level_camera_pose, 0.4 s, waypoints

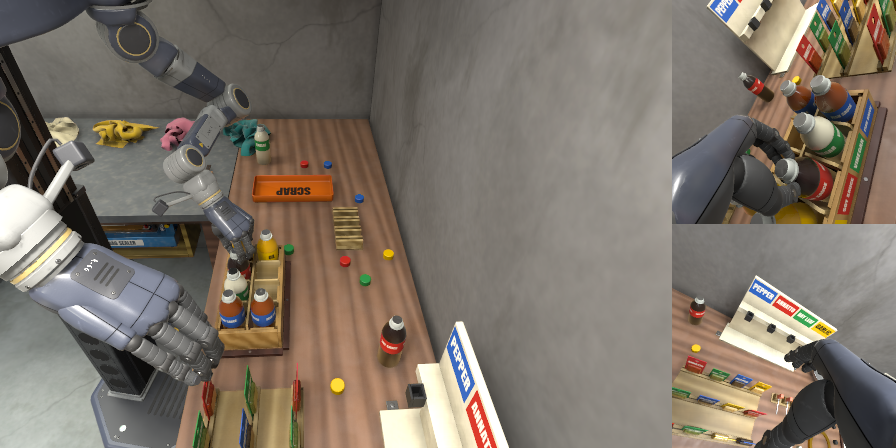R -173 385 239, 0 100 0, 99 0 -14, 96, tips 15 -12 123, 21 106 124, 4 106 125, -13 107 122, -28 104 102. L -207 687 664, 10 99 3, -81 6 59, 23, tips 14 -25 124, 24 -64 126, 6 -62 125, -10 -43 56, -22 -42 51. Base. Camera 834, 2 66 75, 100 -4 0
R457596310500600500599500486096t500500500i500500500m500500500r500500500l500500500 L448672416510599503419506559023t500500500i500500500m500500500r500500500l500500500 B500500500

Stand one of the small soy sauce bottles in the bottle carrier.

L448672416509600503419506559040t501505500i500491500m500489500r500501504l501503504
